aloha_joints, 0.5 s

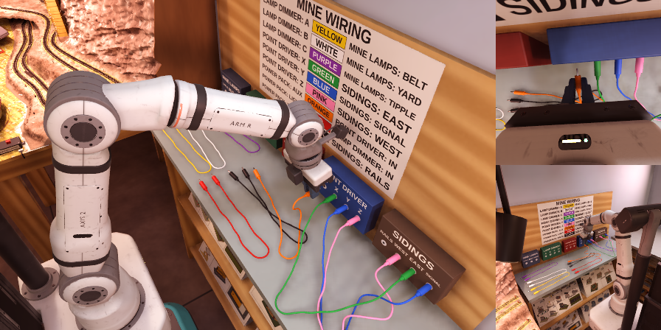R joints 13 10 103 4 53 -16, 566 -105 90, 24 0 -97, 1 -100 0, 11. Torso joints 311. Camera 150 -527 727, 36 62 -69, 86 -52 -2
[0.231, 0.180, 1.797, 0.073, 0.929, -0.273, 0.10, 0.311]

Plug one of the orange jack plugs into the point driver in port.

[0.228, 0.194, 1.781, 0.070, 0.929, -0.266, 0.00, 0.311]
